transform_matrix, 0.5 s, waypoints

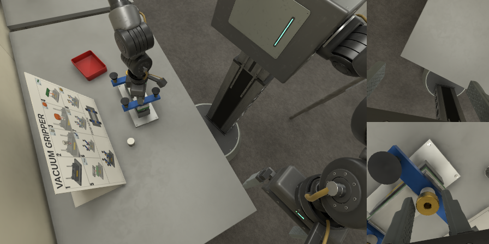R 476 -174 148, 0 0 -100, 70 71 0, 37. L 533 343 434, 0 0 -100, 0 -100 0, 110. Base. Camera 714 206 840, -38 -25 -89, -73 67 12
right matrix: -0.713 0.701 -0.002 0.476 0.701 0.713 -0.002 -0.174 0.000 -0.003 -1.000 0.148; gripper: 0.037
left matrix: 1.000 0.000 0.000 0.533 0.000 -1.000 -0.001 0.343 0.000 0.001 -1.000 0.434; gripper: 0.110
base: 0.000 0.000 0.000

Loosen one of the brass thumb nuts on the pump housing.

right matrix: 0.424 0.906 -0.004 0.477 0.906 -0.424 0.001 -0.175 0.000 -0.005 -1.000 0.148
left matrix: 1.000 0.000 0.000 0.533 0.000 -1.000 -0.001 0.342 0.000 0.001 -1.000 0.434
